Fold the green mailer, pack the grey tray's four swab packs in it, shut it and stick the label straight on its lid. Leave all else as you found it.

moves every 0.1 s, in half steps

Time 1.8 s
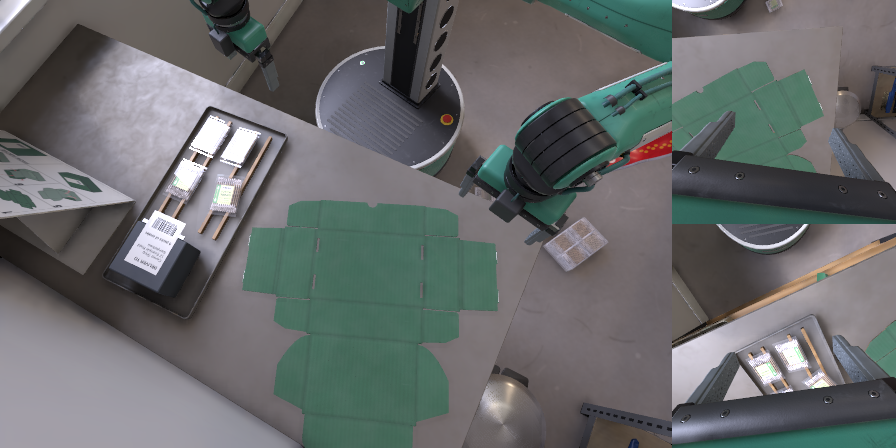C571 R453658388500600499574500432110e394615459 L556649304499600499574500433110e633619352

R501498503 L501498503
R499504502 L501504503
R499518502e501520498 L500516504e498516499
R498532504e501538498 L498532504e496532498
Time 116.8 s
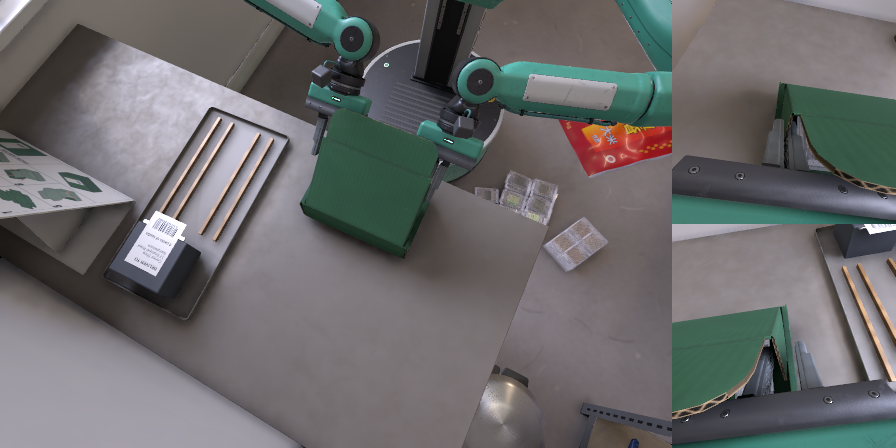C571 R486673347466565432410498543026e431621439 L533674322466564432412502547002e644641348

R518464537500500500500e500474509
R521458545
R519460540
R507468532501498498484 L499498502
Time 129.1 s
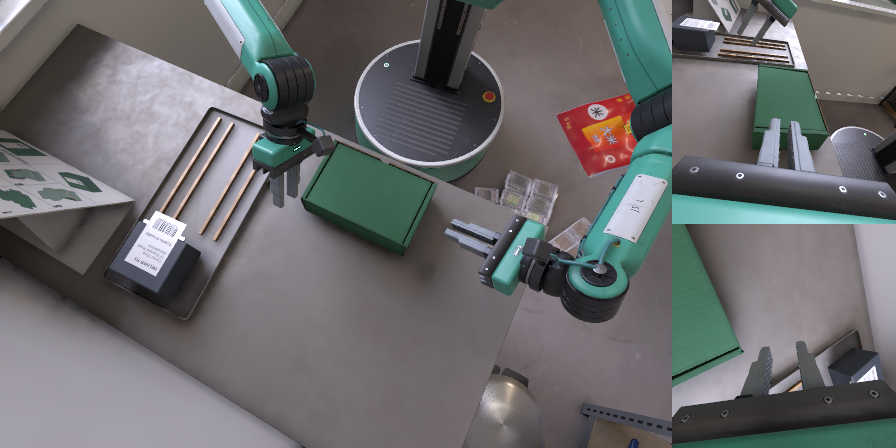C571 R469667322486584447446449433028e436615435 L541661304427541555560500580010e637653347

R401480505492524567500
R401482505492524565500
R399490504492520556500
R392506506493516543500
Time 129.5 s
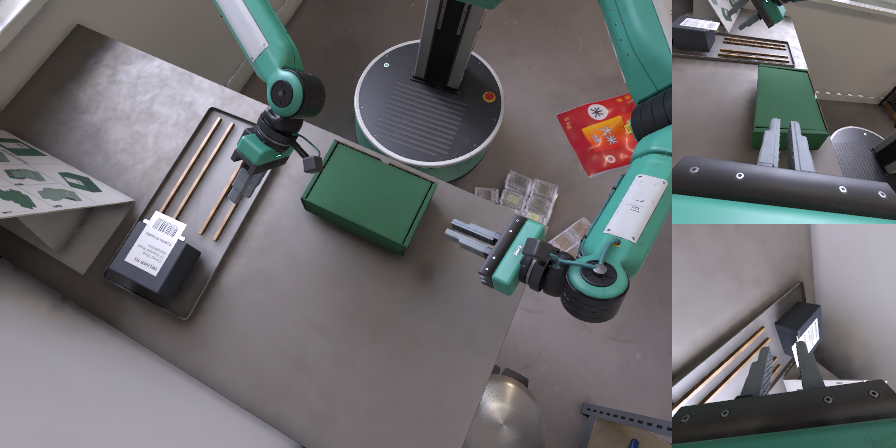C571 R449664323442563449466424445028e440609433 L541662304427541555560500580010e637653347

R383524506496510527500
R378540508e473530516
R387544508
R409538507
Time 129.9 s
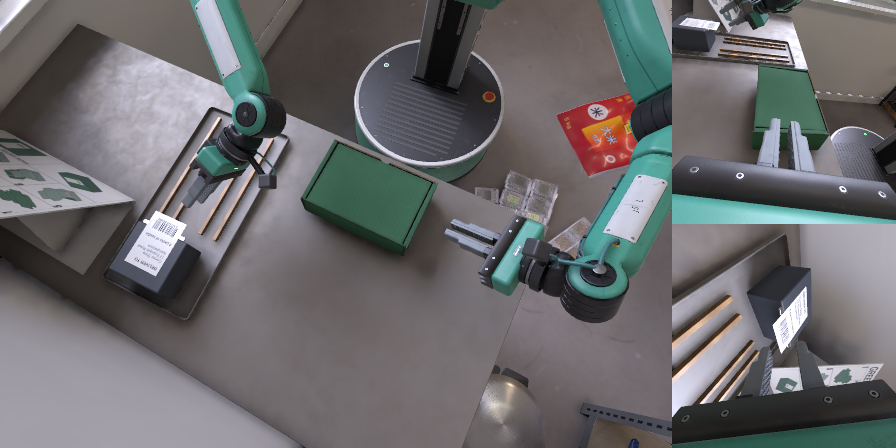C571 R424670324430552452475418448028e435614436 L541662304427541555560500580010e637653347

R443524505
R474510504
hold
hold
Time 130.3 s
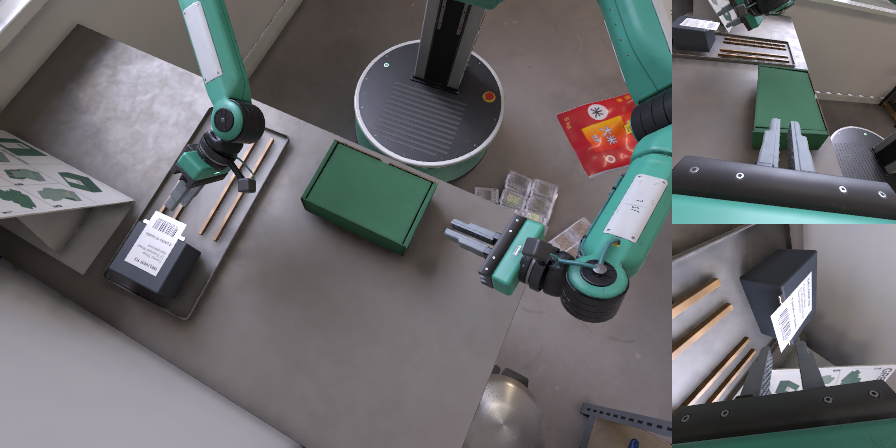C571 R413674324430552451475418448028e433617438 L541661304427541555560500580010e637653347

hold
hold
R490504493
R479512484500502500500
R472518479
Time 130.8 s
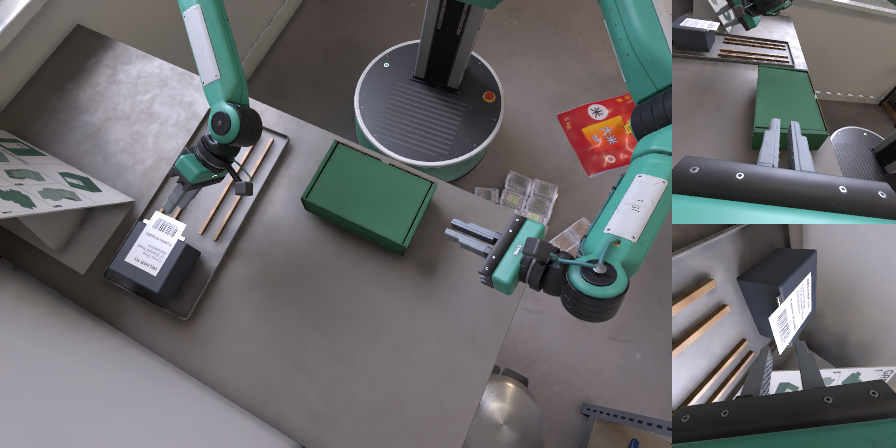C571 R411675323430552452475418448028e434619437 L541661304427541555560500580010e637653347

R472518479500502500500
R474516484
R478512486
R484496493
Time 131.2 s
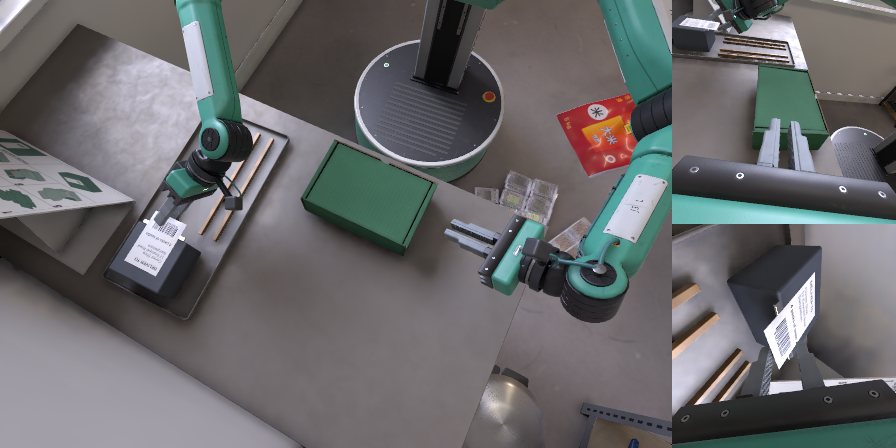C571 R406679318429552453474418448028e435623433 L541662304427541555560500580010e637653347

R493478497
R498476499
R497484497
R500498500
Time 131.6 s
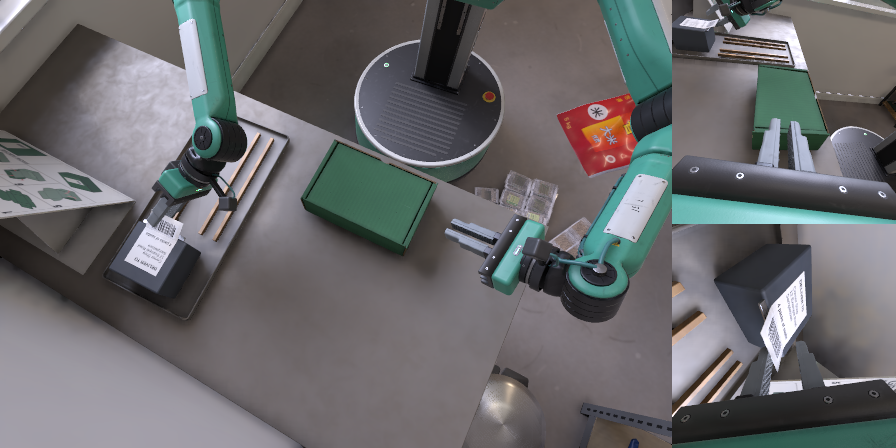C571 R405676317429552453474418448028e436622433 L541661304427541555560500580010e637653347

R504508506498500499485
R506512511
R503510512499500502477
R502506510
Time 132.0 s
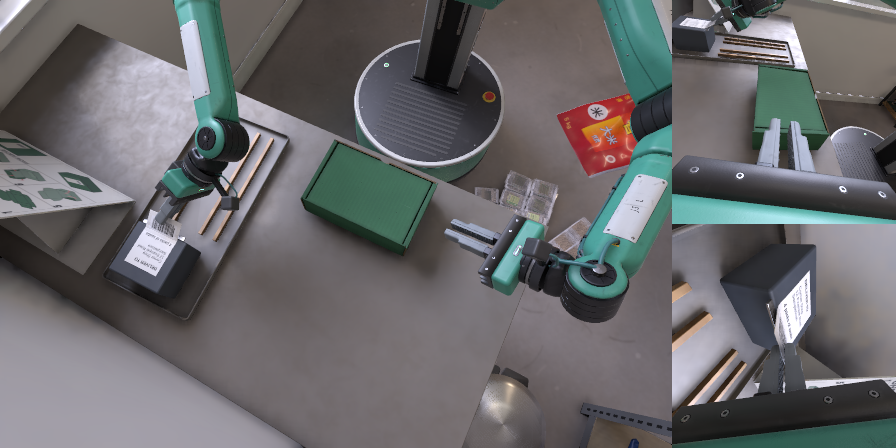C571 R405677318429551452475417449001e435622434 L541661304427541555560500580010e637653347

hold
hold
hold
hold
R502508505
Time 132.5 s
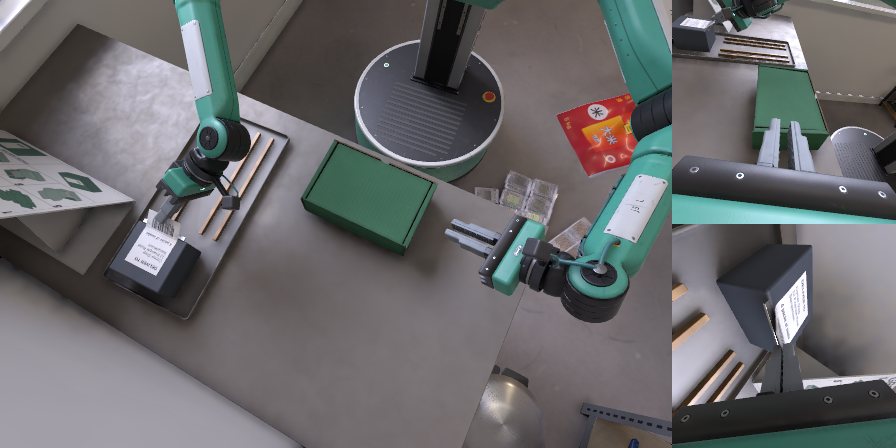C571 R405677318428550451476417451000e435622434 L541662304427541555560500580010e637653347

R498500499506500496500
R494492493510500493500
R490476482512500492500
R487462476513500495500
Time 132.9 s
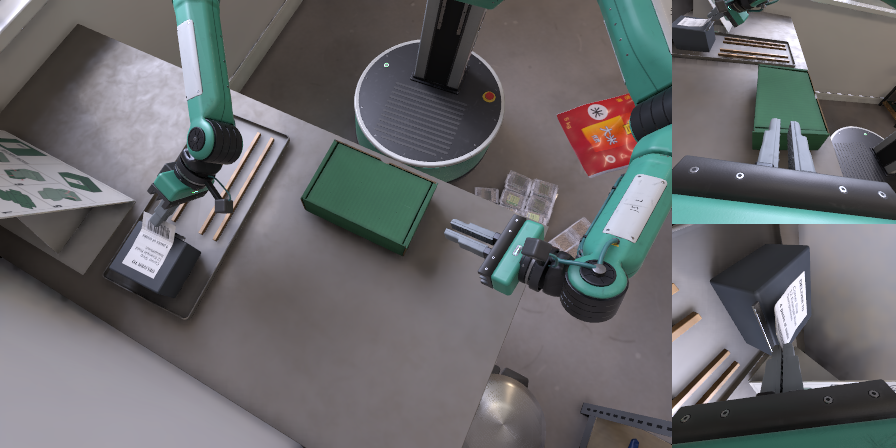C571 R404674315430556455472421445000e437622432 L540662304427541555560500580010e637653347

R489450475514500493500
R487444474517500492500
R487440474517500492500
R487440474517500492500
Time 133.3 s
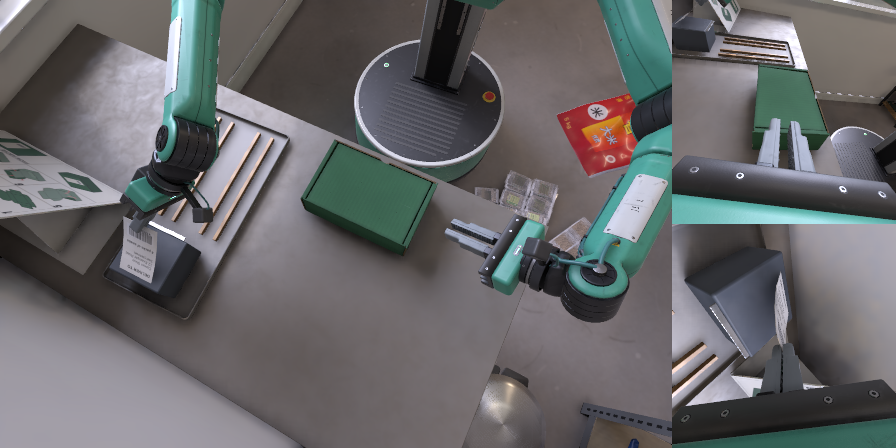C571 R401663310434564462468430436000e444621425 L541661304427541555560500580010e637653347

R489438480517500492500
R499436488517500492500
R518432504517500492500
R543432517514500493500
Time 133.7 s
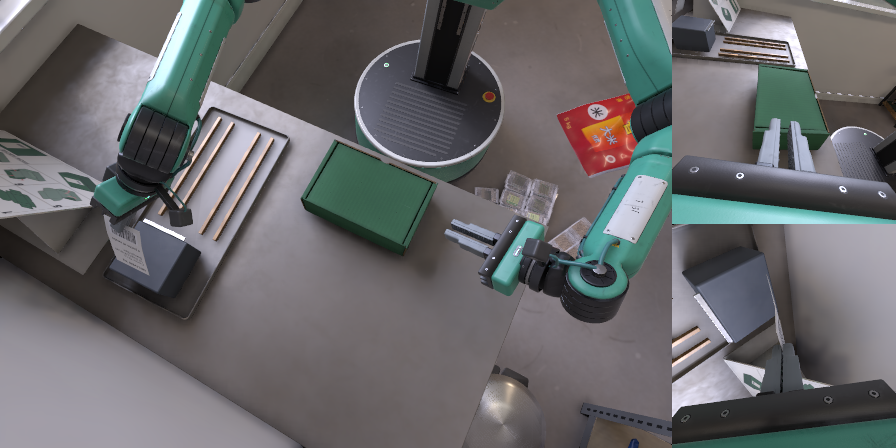C571 R401652307438572469465439429000e458621415 L541662304427541555560500580010e637653347

R563454526508502497500
R574482530
R580502532
R594506534498502499500
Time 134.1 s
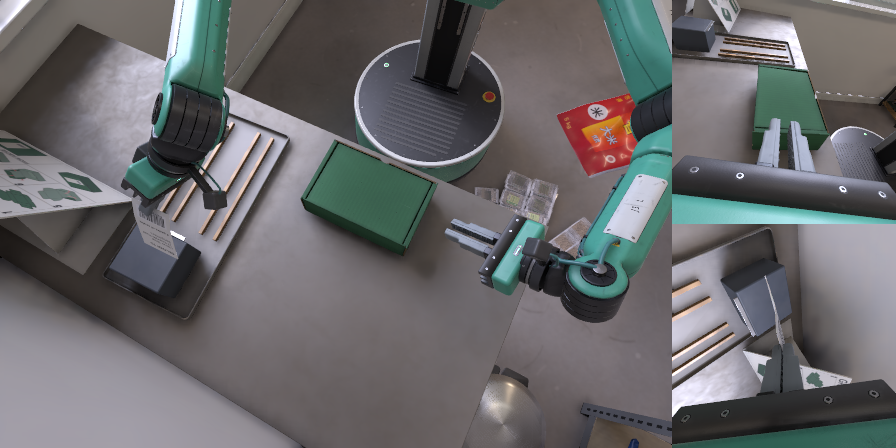C571 R418646313438574472463442427000e453612421 L541661304427541555560500580010e637653347

R611508535e491466520
R623506539497502501500
R626506542
R628508543498504499500
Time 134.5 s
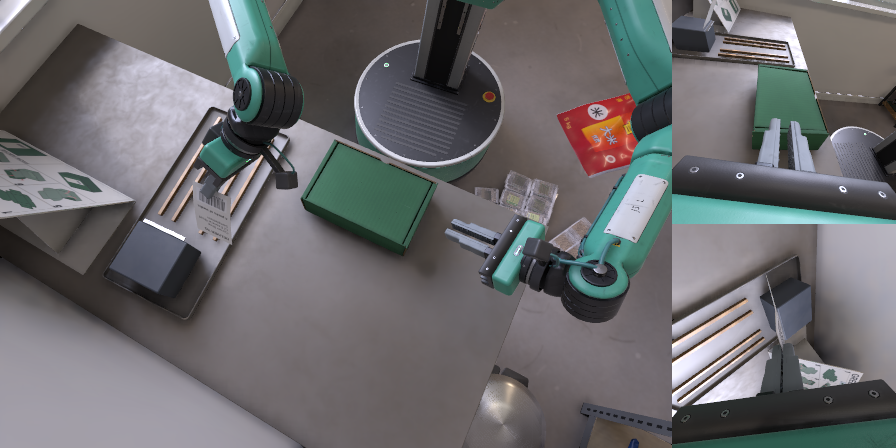C571 R441648319437573472463441428000e452604425 L541661304427541555560500580010e637653347

R625508539498504499500
R623510539497502501500
R623512539494502504500
R623520539489502506500
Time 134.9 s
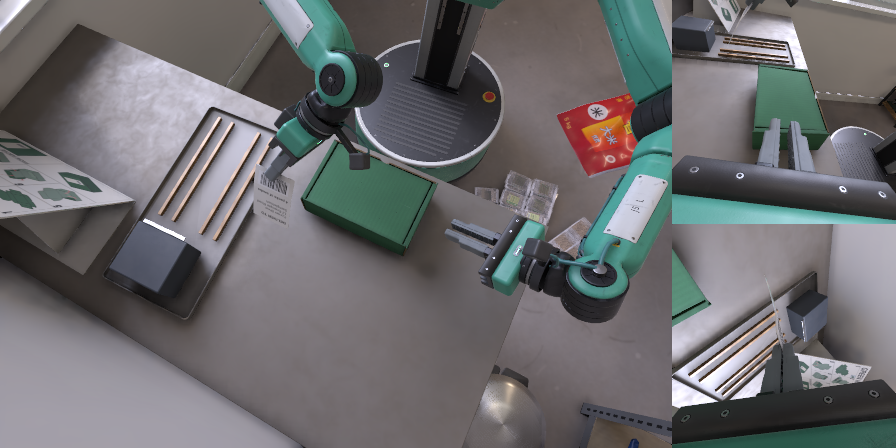C571 R470650327436570470463437432000e457599424 L541662304427541555560500580010e637653347

R625526539482500510500
R622530540477500512500
R619530539477500512500
R603526534481500509500
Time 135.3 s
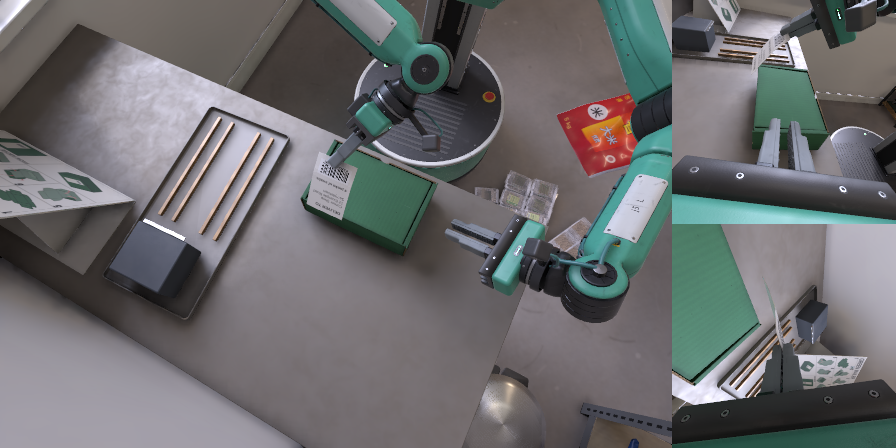C571 R495657335430560460469425442000e467598419 L541661304427541555560500580010e637653347

R581520526486500507500
R547512517491500505500
hold
hold
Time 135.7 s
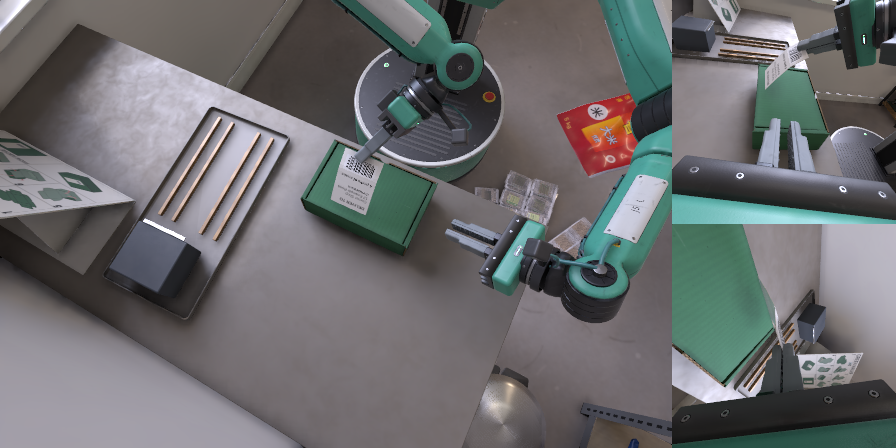C571 R504659337428555457471421446000e474598415 L541662304427541555560500580010e637653347

hold
R503508499500502500500
R504518495 L495500506500498500503
R503522497502502501500 L465510519497496497500
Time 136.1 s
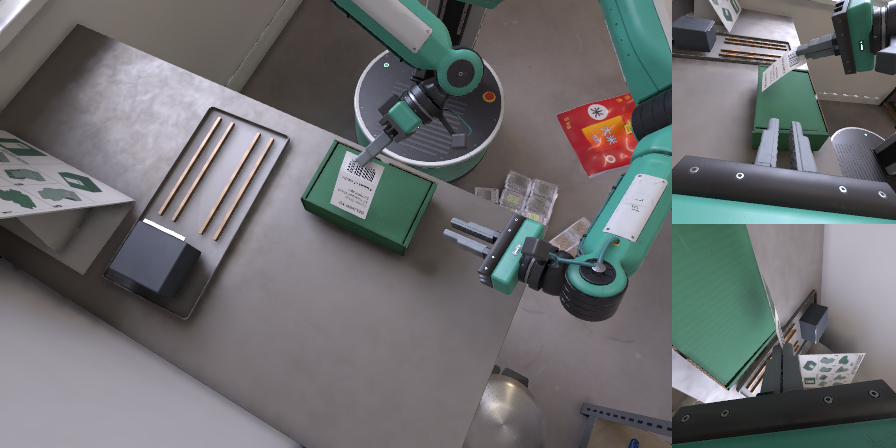C571 R504662336428555458471421446000e475600414 L540662304426541554559500581013e637653347

R501520503 L433522535494494493496
R503522512 L413530546493492490500e476502495
R507524523e504508495 L410532547493492490500
R512528527e505510494 L413528546493492490500
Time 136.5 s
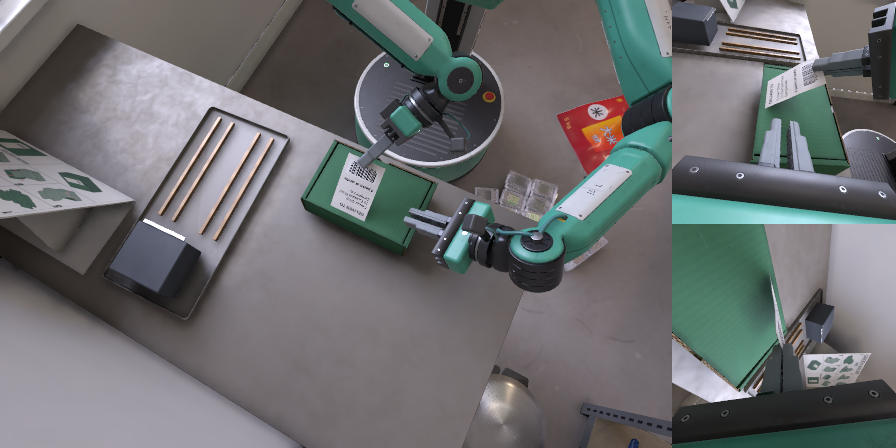C571 R506667339428555459471421446000e476602413 L522668313427548548555500584008e634654347

R514536528e506514492 L413528546493492490500
R512544523 L414530544493490490500
R509546519 L414530544493490490500
R505542513 L427524539494492493500
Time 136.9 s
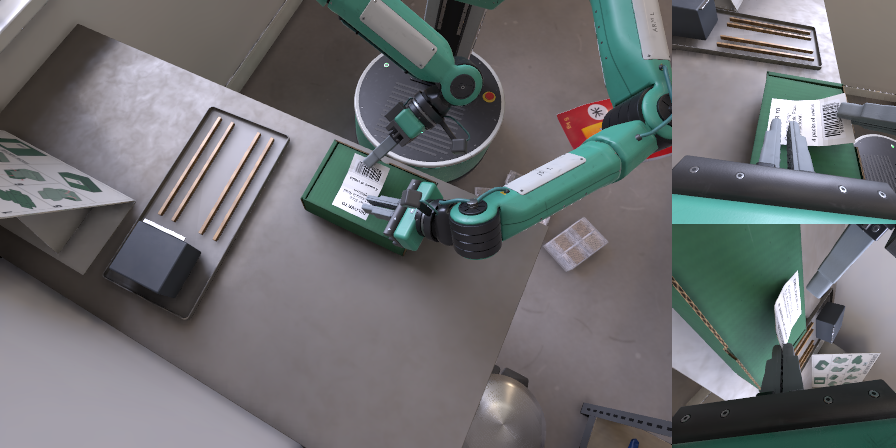C571 R508676343428555459471421446000e477605411 L504675322428555541549500587008e626654346

R502532510 L447516529496494494500
R502520505 L472510518
L490502507
hold
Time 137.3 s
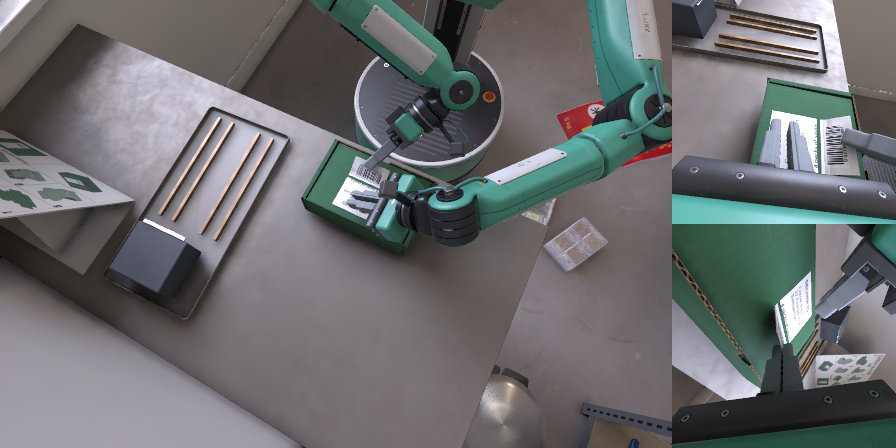C571 R508680344428555459470421446000e477608409 L499677325428557539548500588008e621654346

hold
hold
L499510502
L499520502
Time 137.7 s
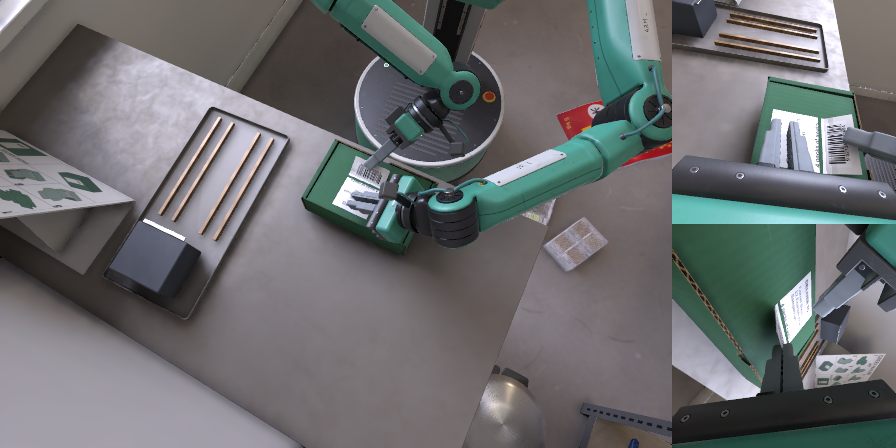C571 R508680344428555459470421446000e477608410 L499678325428557539548500588008e621655346

R496492498 L498526504
R495486496500498500526 L498524504
R494482493 L498516504
R495484496500500500500
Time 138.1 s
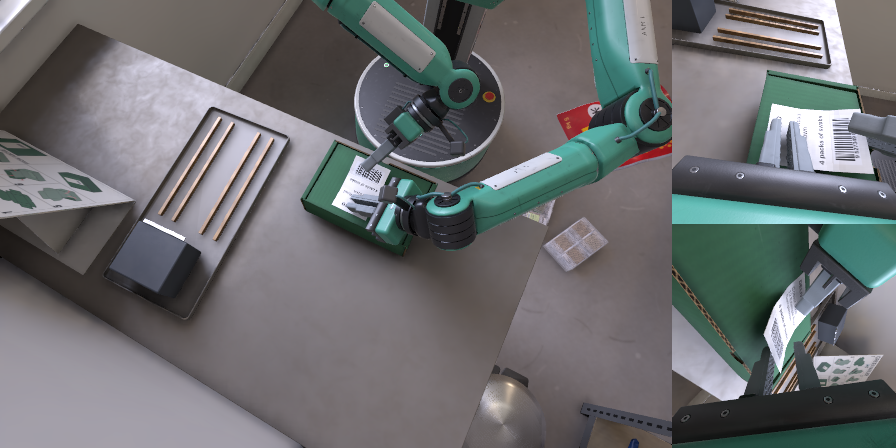C571 R508677342428555458471421446026e477607410 L499682325427557539548500588008e621657347

R501490503
R508494510
R519494522
R528490530 L501508503
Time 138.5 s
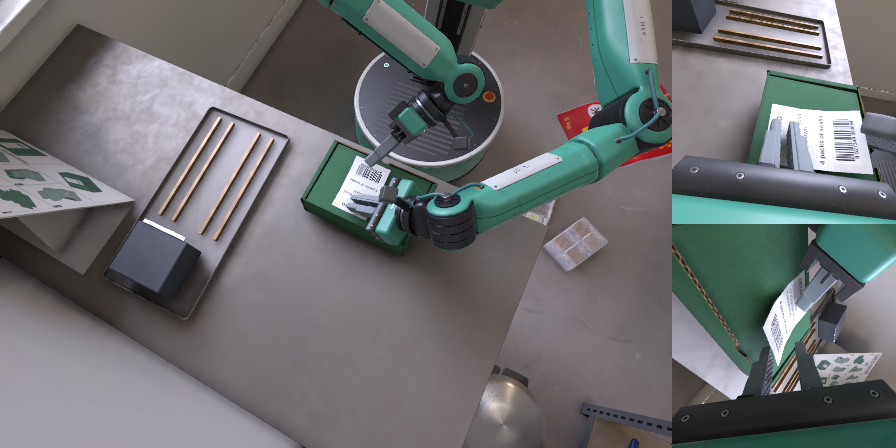C571 R510676345428556458470421446026e478606410 L499682325427556539548500588008e621657347

R538486542
R534482551500500500534e520474505 L501506503
R486466564e490442531 L504494511
R432448572e452416562 L509484519
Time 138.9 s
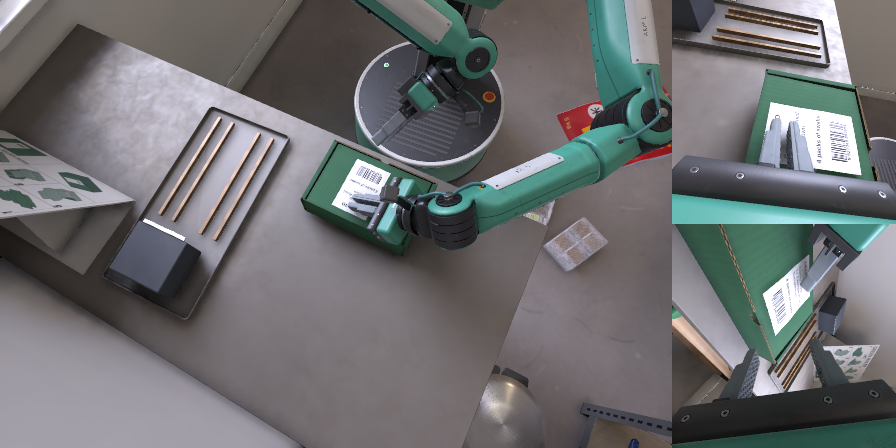C571 R512671356428555458471421446060e479599413 L500681325428557539548500588008e622657347

R392444563e419426577 L513488530
R378450546e403452579 L516504538
R371458527e398472579 L512516523
R366460518e394488583 L505516509
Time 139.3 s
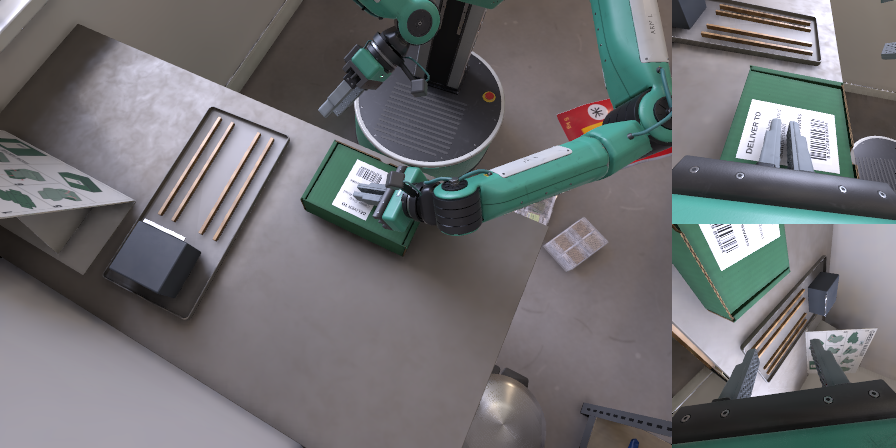C571 R491662364428555458471421446060e461587430 L502682330428557539548500588008e627657347

R366462518e395504586
R371462518 L500506504
R393468513 L502494510
R423476509 L508484517
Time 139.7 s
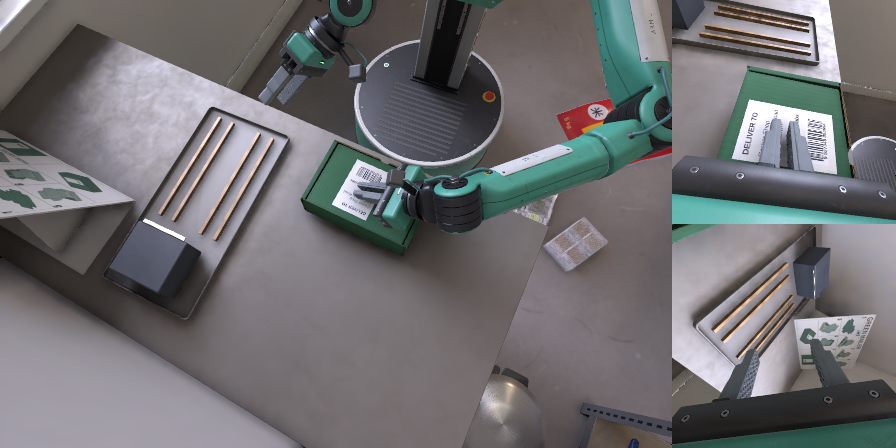C571 R463654367428556458471421446060e442587448 L502681332428557539548500588008e628657347

R460486506 L516488527
R487492505 L521502536
L516516527
R502498501 L507516510
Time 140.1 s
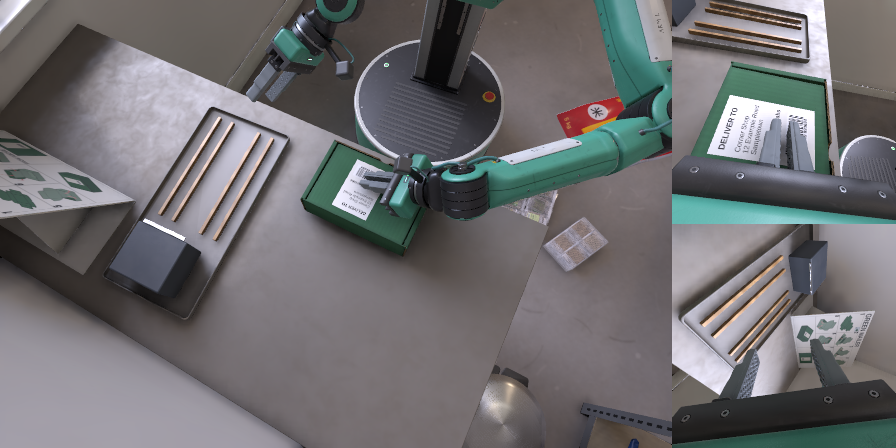C571 R459653368428555458471421446060e438587452 L506682337428557539548500588008e633657347

hold
L501506503
L504494511
L508482517
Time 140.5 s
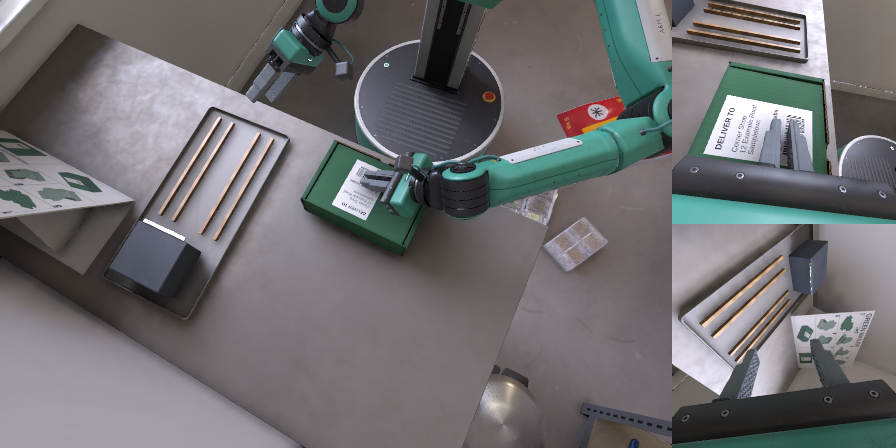C571 R459653368428555458471421446060e438587452 L506682338428557539548500588008e633658348

L514488526
L519504535
L514516526
L505514509
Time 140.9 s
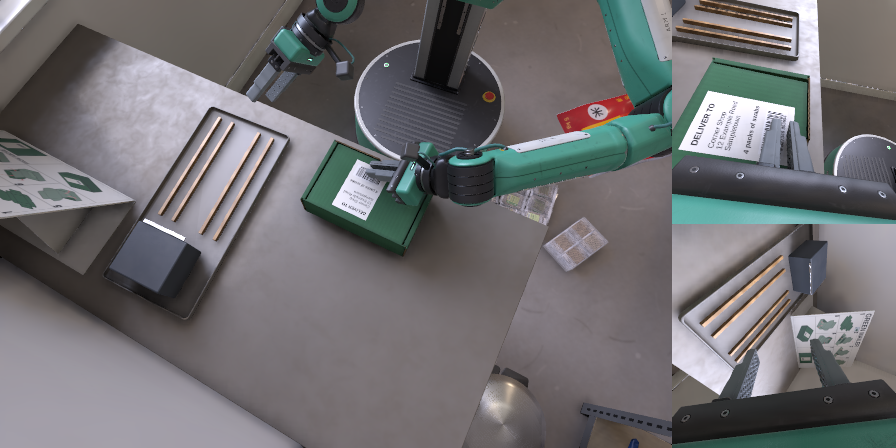C571 R459653368428555458471421446060e439587452 L509682343428557539548500588008e638658348

L499508502
L499504502
L499484502
L506460496499500497540e500472496
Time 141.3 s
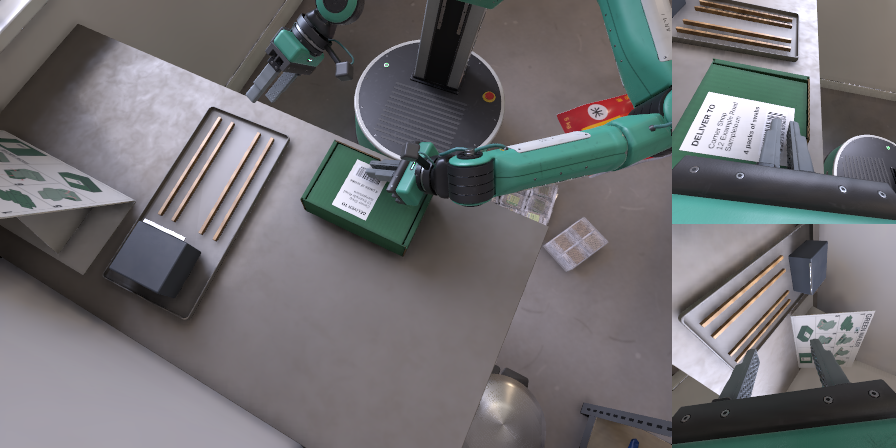C571 R459653368428555458471421446060e439587452 L509682343428557539548500588008e638658348

L538448474496500494540
L574452448493500490540
L595458431494502489526
L599460428494502489500
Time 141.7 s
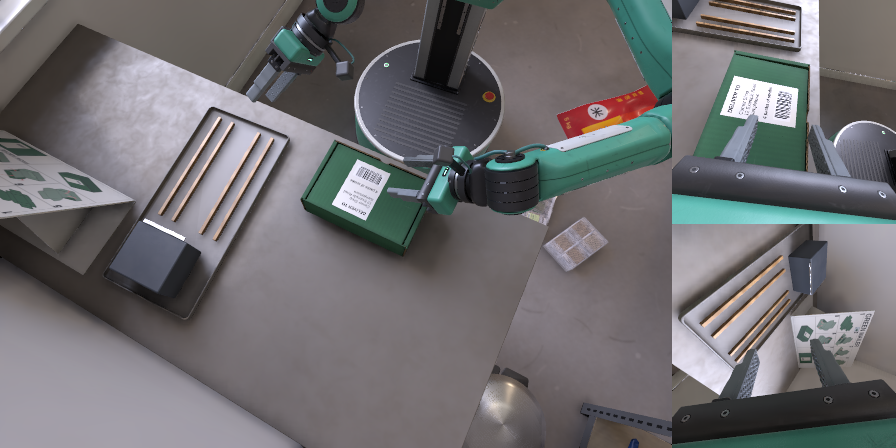C571 R459653368428555458471421446060e439587452 L524671331432563537548500588060e645650348

L598460430494500489500
L598460430492500488500e533466509
Re502500496 L598458430493502486500e525462507
L594460433493500486500e520466505
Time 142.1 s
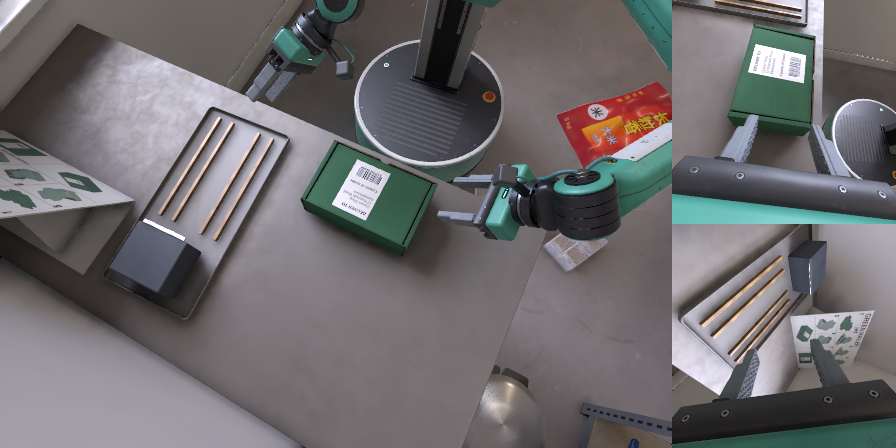C571 R459653368428555458471421446060e439586452 L545663316438571534548500588060e653643350

L578470445494500489500e513478506
L558474459494500493500e503480499
L531486479
L509492495499500497500
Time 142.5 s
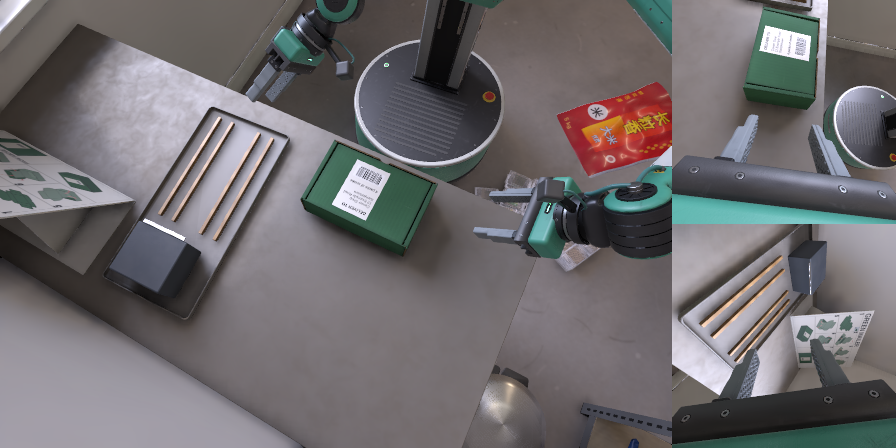C571 R459653368428555458471421446060e439587452 L555658308441574532548501588060e656639351

hold
hold
hold
hold
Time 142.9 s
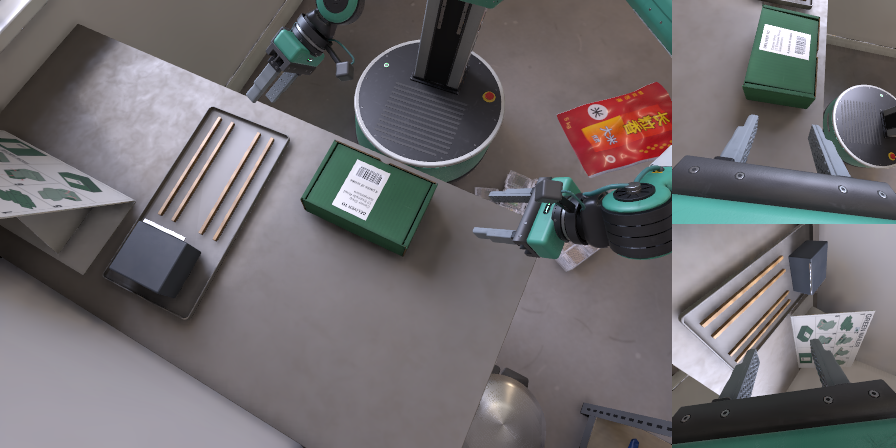C571 R459653368428555458471421446060e439587452 L555659308442574532548500588060e655639351

hold
hold
hold
hold
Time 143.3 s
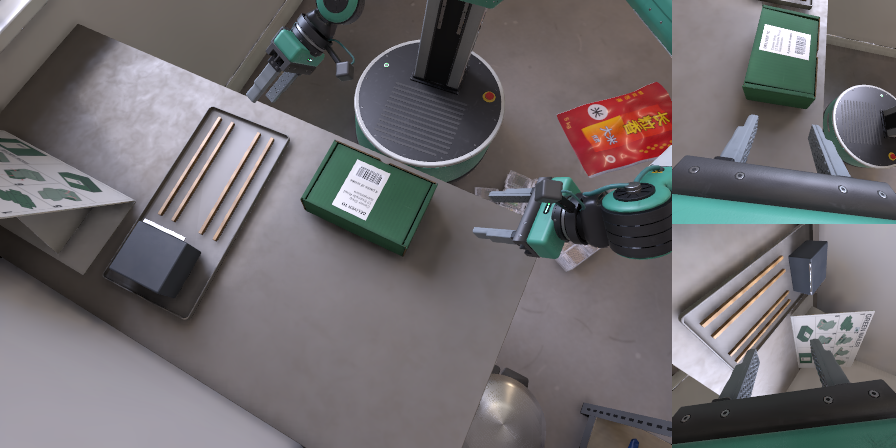C571 R459653368428555458471421446060e439587452 L555659308442574532548500588060e655639351

hold
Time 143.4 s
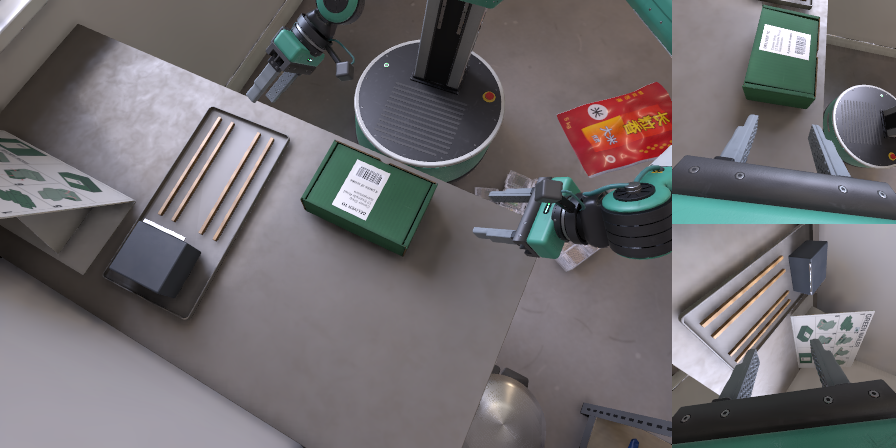C571 R459653368428555458471421446060e439587452 L555659308442574532548500588060e655639351

hold
hold
hold
hold
L501498503
hold
hold
hold
hold
hold
hold
L499498502
done
